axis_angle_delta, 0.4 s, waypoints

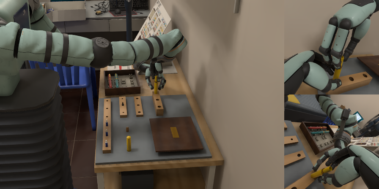R 554 43 109, 0 0 -100, -34 94 0, 16, tips 12 25 104, 20 54 105, 6 54 105. L 552 49 66, -1 -82 -57, -100 1 0, 17, tips 12 -25 104, 20 -55 105, 6 -54 105. Base. Camera 392 -1082 661, 8 87 -48, 100 -9 0

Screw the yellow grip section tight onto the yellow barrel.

right position: 0.0 -0.2 0.0; rotation: -0.87 -0.19 -0.45 0.4; thumb: 0.0 0.1 0.0; index: 0.0 -0.1 0.0; middle: 0.0 -0.1 0.0
left position: 0.0 -0.2 0.0; rotation: 0.87 -0.40 -0.27 0.4; gripper: 1.7; thumb: 0.0 0.0 0.0; index: 0.1 0.1 0.0; middle: 0.0 0.2 0.0
base: 0.1 0.1 0.0
